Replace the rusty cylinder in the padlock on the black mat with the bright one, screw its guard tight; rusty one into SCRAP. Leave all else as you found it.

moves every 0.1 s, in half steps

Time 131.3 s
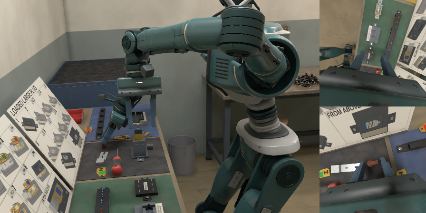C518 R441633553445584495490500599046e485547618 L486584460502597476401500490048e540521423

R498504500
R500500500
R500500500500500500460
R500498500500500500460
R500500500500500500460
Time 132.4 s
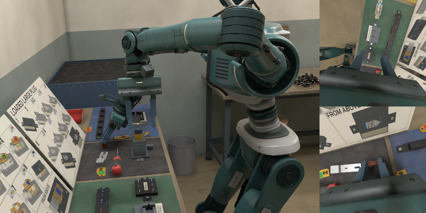C518 R441632553446584495489499599029e485547618 L486584460502597476401500490048e540521423

R494448511
R484422525e514450532
R476414543e523442545
R463416562e531446557
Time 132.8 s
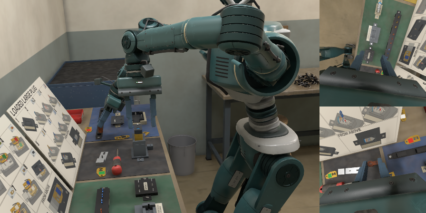C518 R437616559445584495490500599029e488538625 L486584460502597476401500490048e540520423

R457432575
R449456587500502500500
R445478596
R444492600500502500500e528506550
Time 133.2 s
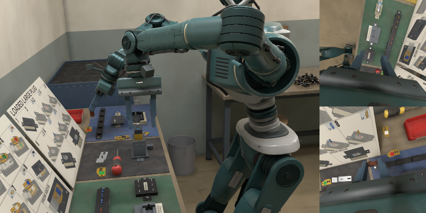C518 R427608576446584495490500600029e495534638 L486584460502597476401500490048e540520423

R444496600e524506540
R442498603e521510535
R444498600500502500500e518514529
R442498601e512518522
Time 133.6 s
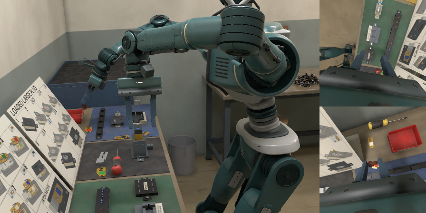C518 R414607601446584496492500600029e499536646 L486584460502597476401500490048e540520423

R441498599500502502500e507518515
R444506600
R445516598502502500500
R454542580500502500500
